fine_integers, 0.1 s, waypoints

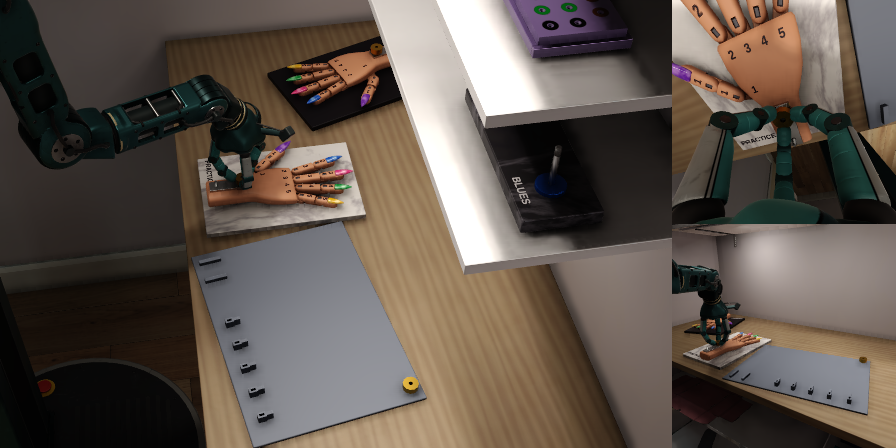R 398 177 65, 0 1 -100, -75 -66 -1, 18, tips 0 -19 151, 14 8 152, -14 8 151. Base. Camera 336 -1238 1389, 12 69 -72, 99 -16 0
39819,17721,6485,-28538,12896,136,1782,0,-1878,15135,1428,825,15167,-1417,818,15134,0,0,0

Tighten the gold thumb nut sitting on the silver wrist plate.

39944,17804,6375,-28531,13120,23,407,0,-1423,14932,836,429,14919,-818,419,14885,5,0,-3
